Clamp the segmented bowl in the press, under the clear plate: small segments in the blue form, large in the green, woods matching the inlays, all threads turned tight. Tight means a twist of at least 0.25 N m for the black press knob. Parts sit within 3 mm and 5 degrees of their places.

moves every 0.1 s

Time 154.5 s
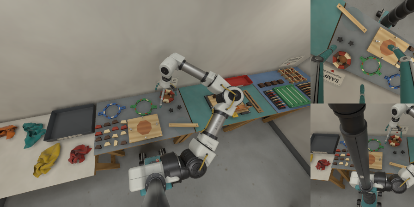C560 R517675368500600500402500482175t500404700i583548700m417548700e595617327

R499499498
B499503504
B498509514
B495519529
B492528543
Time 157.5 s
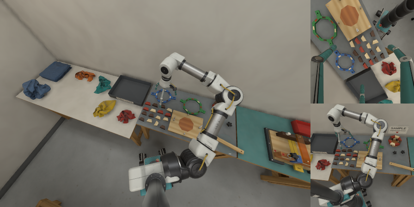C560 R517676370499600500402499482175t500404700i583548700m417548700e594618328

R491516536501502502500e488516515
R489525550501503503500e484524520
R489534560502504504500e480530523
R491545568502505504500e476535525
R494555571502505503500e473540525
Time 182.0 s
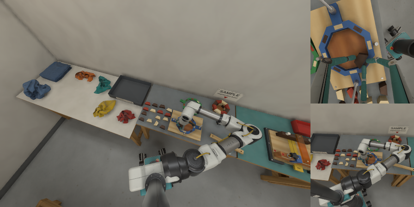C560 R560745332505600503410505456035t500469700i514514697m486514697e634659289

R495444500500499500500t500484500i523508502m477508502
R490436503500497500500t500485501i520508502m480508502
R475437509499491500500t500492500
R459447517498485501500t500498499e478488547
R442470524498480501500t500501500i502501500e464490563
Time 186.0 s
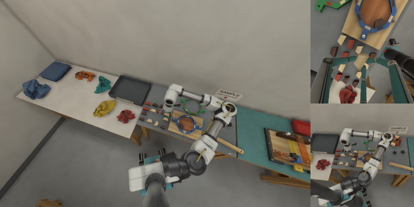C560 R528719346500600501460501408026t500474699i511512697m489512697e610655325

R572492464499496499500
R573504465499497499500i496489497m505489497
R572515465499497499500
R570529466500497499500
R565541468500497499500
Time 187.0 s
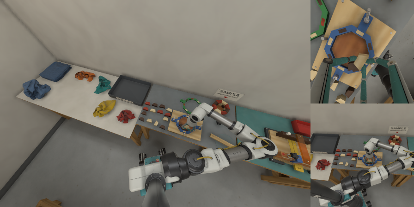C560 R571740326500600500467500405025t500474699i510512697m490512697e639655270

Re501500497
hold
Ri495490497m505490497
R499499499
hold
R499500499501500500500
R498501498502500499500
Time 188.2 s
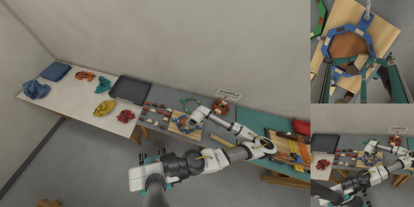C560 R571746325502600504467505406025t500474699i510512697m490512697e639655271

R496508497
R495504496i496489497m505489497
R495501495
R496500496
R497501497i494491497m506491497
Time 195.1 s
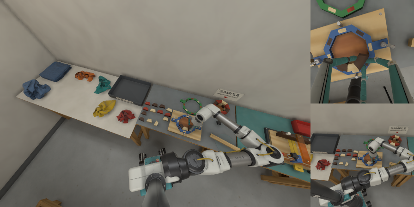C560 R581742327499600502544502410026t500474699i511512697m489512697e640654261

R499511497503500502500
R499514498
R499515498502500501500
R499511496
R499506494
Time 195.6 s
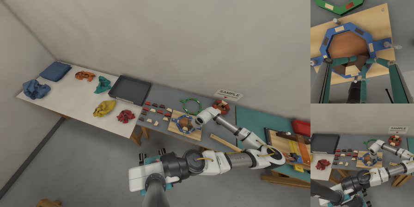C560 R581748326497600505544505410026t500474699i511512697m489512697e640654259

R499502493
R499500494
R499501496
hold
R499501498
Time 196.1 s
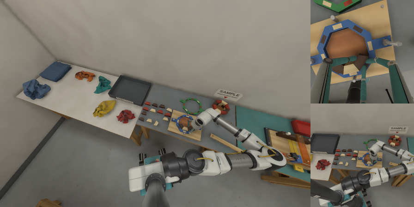C560 R581749325497600505544506410026t500474699i511512697m489512697e641653258

hold
hold
R499497499
R499493499
R499485499
R498478499
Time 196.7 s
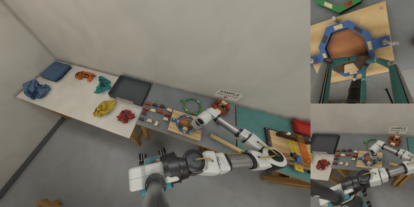C560 R581746325497600505544506410026t500474699i511512697m489512697e641653257

R498479501
R499484503
R499491505
R499496505
R499498503
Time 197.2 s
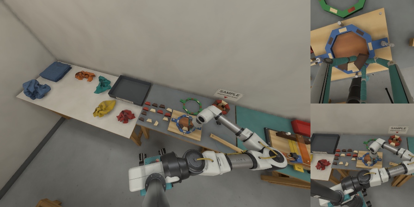C560 R581741327497600505544506410026t500474699i511512697m489512697e641653257

hold
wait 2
R499501499
R500503499500500501500
R500508499501500502500
R500512498e501503491
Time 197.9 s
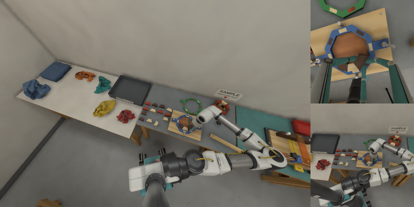C560 R581742327496600505544506410026t500474699i511512697m489512697e641653257

R500515498501501501500
R499515498
R499510497
R498505495
R498502493
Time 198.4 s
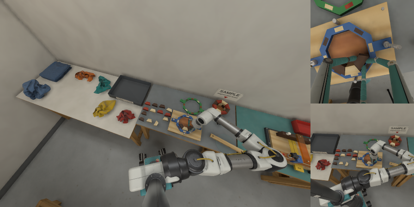C560 R581748326495600506543507410026t500474699i511512697m489512697e641654256

R498501493
R499501495
R499501497
hold
hold
Rt500512497i496493498m504493498
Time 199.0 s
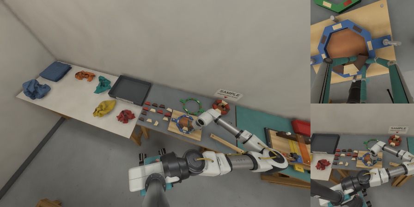C560 R581748325495600506543507410026t500474699i510512696m489512697e641653256

Rt500504499i499498499m501498499
R499499498t500499500i501500500m499500500
R499498498t500499500i501501500m499501500
R499494499t500499500i502501501m498501501
R499488500t500499500i503501501m497501501
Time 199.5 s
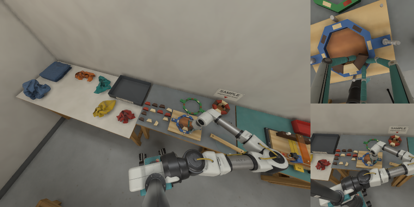C560 R581748324495600506543507410029t500472699i511513696m489513697e641653255

R495473501t500495500i508503501m492503501
R489458501500501500500t500488500i516506502m484506502
R472445504499504500500t500484500i521508502m479508502
R455440508499507500500t500483500i522509501m479508501
R438448513498510499500t500490500m485506500
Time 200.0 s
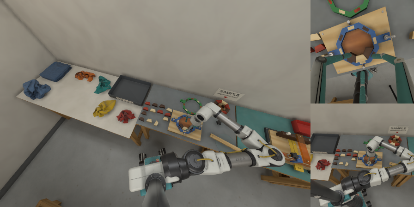C560 R571728327495600506538507408076t500452699i537522699m464522699e640653261

R427462515498511499500t500497500i508503500m492503500
R421479516497512499500e471503601
R419491516498513499500e459501600
R419500516498513499500m499500500e450500594
R419509516498513499500e443504586
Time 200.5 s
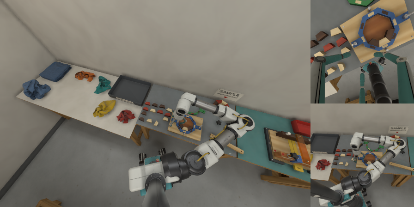C560 R538722334498600503521503402083t500451699i541524699m459524699e627655304

R419522516498513499500e438510577
R419536515499513499500e433517568
R423548514499512499500
R431554512499511500500
R448552509500508500500
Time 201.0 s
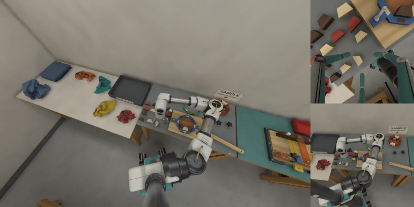C560 R507740341500600500503499400084t500451699i541524699m458524699e597663334

R466546505500505501500
R483532502501503501500
R493518500
R498507499
hold
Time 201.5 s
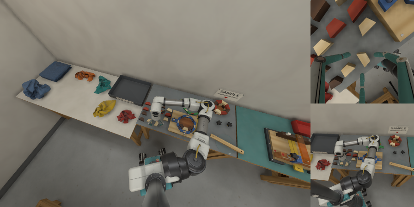C560 R501751342500600500499500400084t500451699i541524699m458524699e589670338

hold
hold
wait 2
R500508499t500506500i495497500m505497500
R500516499t500511500i490494500m510495500
R500515498t500512500i490494500m510494500
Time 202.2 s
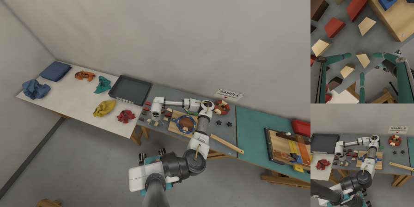C560 R501754342500600500499500400073t500457699i537522699m462522699e589671338

R499508499t500512500i490494500m510494500
Rt500512500i490494500m510494500
Rt500512500i490494500m510494500
Rt500512500i490494500m510494500
Rt500502500i498499500m502499500
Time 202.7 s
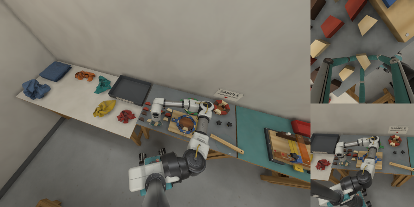C560 R501756342500600500499500400039t500476700i524514700m477512699e589673338

Rt500504498i491495497m507497498
R499498498t500508496i484490494m513495495
R499495499t500511496i482489494m515494495
R500489499t500512497i480487494m515496496
R503475499500499500500m512500498e507485499
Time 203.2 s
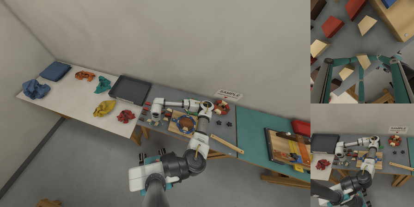C560 R501755342500600500499500400030t500480697i523514699m483506697e589672338

R509460499500498500500t500508498i482487494m511503498
R525444500500496500500m510504498
R543434501500495500500t500506499i481486493m511504498
R562431501500493500500
R573434501500491499500i481486493m511505498
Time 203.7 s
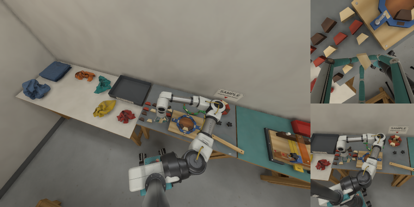C560 R515732342499600500505501400030t500482698i525514700m485507697e603660331

R578448501500490499500
R579464502500490499500t500508498i479489494m510495497
R579484502499490499500
R576500502499490499500
R565520501500492499500i481487494m509500498
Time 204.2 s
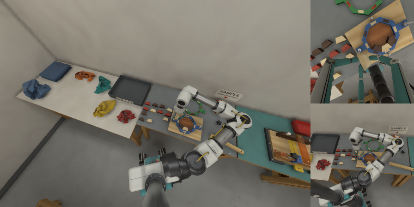C560 R548719344499600500519500402027t500483697i523516700m486503697e627655304

R550535501500494499500i482485494m510503498
R531546500500496499500
R515549500
R505542499i482485494m509504498
R500531498
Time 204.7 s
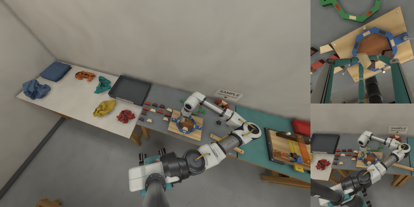C560 R561737344500600499525500403027t500483697i525514700m487504697e633658292

R499517498
hold
R499501499
hold
Ri480485493m509504498
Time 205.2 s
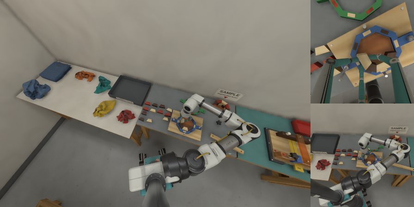C560 R562741344500600500525500403027t500483697i526514700m487505697e633659292

hold
Rt500506498i478489493m508498497
hold
R498499499500500499500
R497501499500501496500i481486494m509501498e496499508
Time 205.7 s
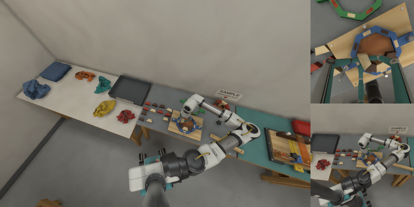C560 R562741344500600500525500403026t500484697i524516700m487502696e633659292

R495505499499501493500e494499515
R494509499499501492500
R495513499499501493500i482485494m509503498
R496515498
R497513498
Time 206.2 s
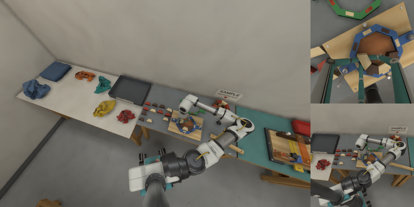C560 R561746344509600498524496403026t500483697i525514700m487503696e629660300

R496508498
R494503498
R493501498
R494501498i481485493m509504498
R496501498
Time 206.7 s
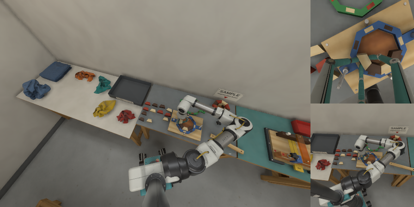C560 R559748344510600498524496403026t500483697i525514700m488503696e628661302

R498501498
hold
hold
Rt500503499i490492497m504502499
R498499499t500500501i500500501m500499500
R498498499t500499500i501500500m499500500
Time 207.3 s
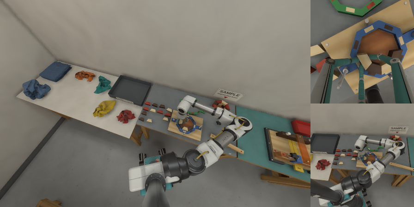C560 R559749344509600499523496403027t500484697i527514700m488504696e628661302

R498497499t500498500i501500500m498501500
R499495499t500497500i501500499m498502500
R499489499t500497500i501501499m497502500
R500475498t500490501i505503499m490508502
R499459499t500489502i503503500m489509503
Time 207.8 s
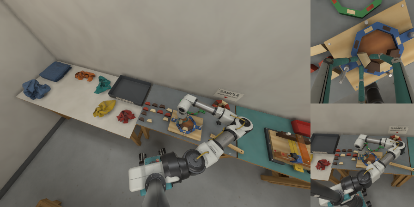C560 R559744344509600499524496403041t500475698i531517700m480508697e628661302

R495444499500502500500t500491502i501501500m490509503
R489435501500505500500t500496501i497499500
R473437505501512502500t500498500i496498499
R457448509502519503500i497499500m499501500e479486532
R441472512502526504500t500499500
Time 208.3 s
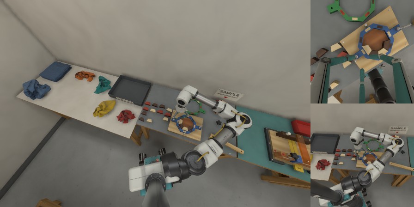C560 R548720346506600499508499400051t500468699i528516699m473515699e624655307

R432498514502530505500
R436525513502529505500
R447543511501525504500
R466554506501516503500
R482558503501509502500
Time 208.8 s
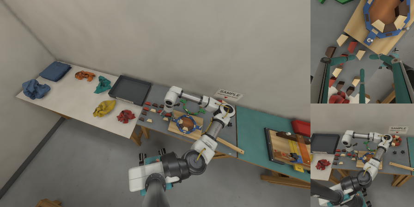C560 R527733351501600499473500404051t500468699i528516700m473515699e610659324

R493555500
R498549499e501518497
R499535498e502511497
R499522499
R499510499
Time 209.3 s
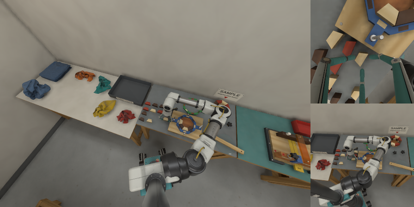C560 R525750352500600500471500404051t500468699i528516700m473515699e609666325

hold
hold
hold
R500508498
R500515498
R500515498
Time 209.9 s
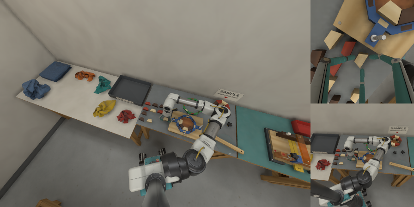C560 R526753351500600500471500404051t500468699i528516700m473515699e609668325

hold
hold
hold
hold
R499499499500499500500t500505500i495497500m505497500
Rt500511500i490494500m510495500
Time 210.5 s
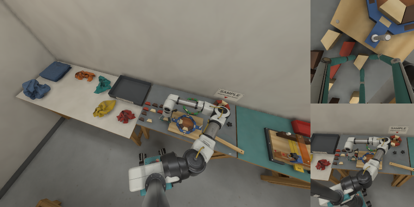C560 R526756351500600500472500404046t500471699i526515700m475514699e609668325

Rt500511500i490494500m510495500
Rt500503499i495497498m504497498
Rt500507497i492493496m507493496
R499498499t500513495i487489494m512489494
R499495499t500514496i490490496m511490496
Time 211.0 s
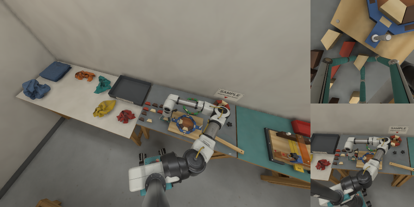C560 R526755351500600500472500404030t500474699i515512697m485512697e609669325

R499489499t500515496i488490496m512491496
R499475499
R500459499m508491497
R499444499
R500434498e505474498
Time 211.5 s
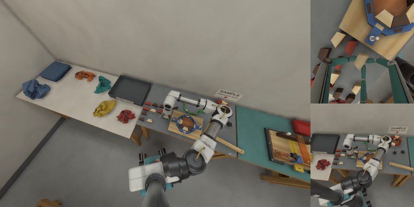C560 R526741351500600500472500404026t500474699i511512697m489511697e609664324

R503432497500497500500e506474496
R509434496500493500500e511473491
R525448492500482500500
R542463488500470500500
R559480483499458499500
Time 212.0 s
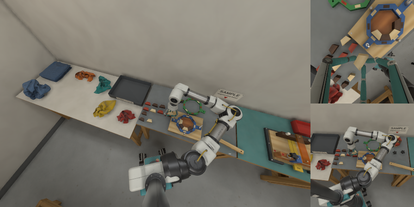C560 R533720350500600501490501401026t500474699i511511697m489511697e616655319

R570490480499451499500
R576497479500447499500
R577500478500445500500
R577507478500444500500
R575516479500445499500
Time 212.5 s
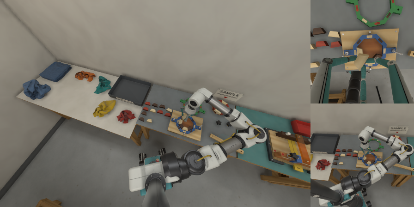C560 R568719341499600500568501426026t500474699i511511697m489511697e635655288

R567531482500450499500e522500426
R556542484500458499500e514501440
R537548489500472499500e507502461
R521546493500484499500
R507535497
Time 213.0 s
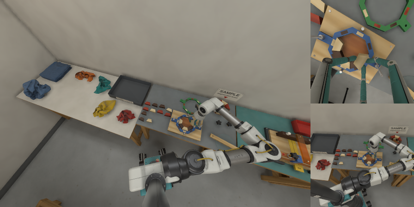C560 R586737336500600500594500466026t500474699i511511697m489511697e640654266

R502522498500497500500
R499510499
hold
hold
hold
R499500500501500501500
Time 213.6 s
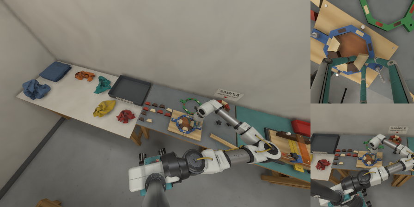C560 R587741336500600500594500467026t500474699i511511697m489511697e640654266

R499502500502500502500
R500507501503500503500
R500511501503500504500
R499514501i495490497
R499515499
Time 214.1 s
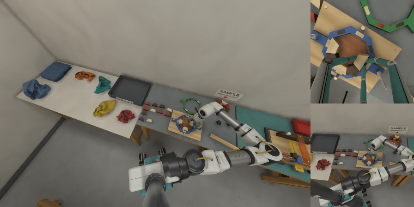C560 R587745337495600503594505467026t500474699i511511697m489511697e640654264

R501511495
R503506492i494491497
R505501490
R505500491
R503501493
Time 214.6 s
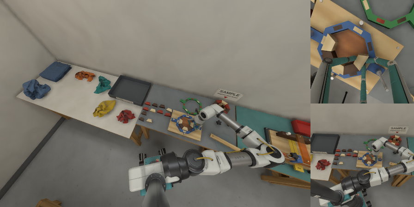C560 R588748334495600503594506467026t500474699i511511697m489511697e640654261

R501501496
hold
R499500499
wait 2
R500499499t500507499i497496499m503496499
Rt500499500i500500501m500500501
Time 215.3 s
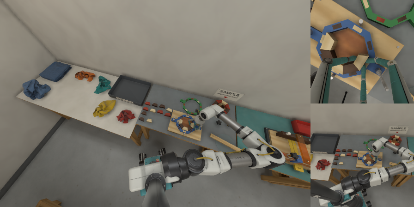C560 R589748334495600503594505467026t500473699i510512697m489511697e640653260

R500498499i501500500m499500500
R500497499t500499500i502501500m498501500
R499494499t500499500i503501500m497501500
R499488499t500498500i503501500m497501500
R498473499t500491500i513505501m487505501
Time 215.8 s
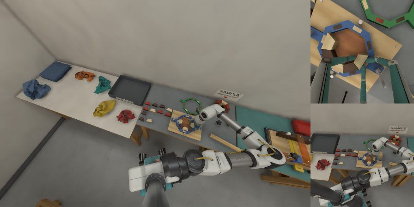C560 R589747334495600503594505467032t500470699i513513697m487513697e640653259

R496458499500499500500t500486500i519508502m481508502e501501491
R486445500t500483500i523509502m478509502e500502499
R473440502500497500500t500487500i518508501m482508501e498502514
R454448506500496499500t500494500e496502537
R438462508499494499500t500499500i505502500
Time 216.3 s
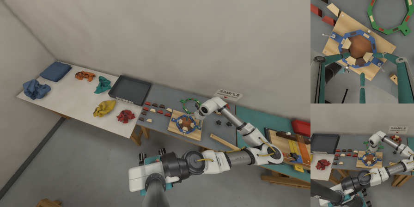C560 R581727335495600504595506470082t500450699i540524699m460524699e640654264

R426478510499493499500t500501500
R421490511499492499500
R418496511500492499500
R418499510500492499500e462503582
R418499510500492499500e455502579
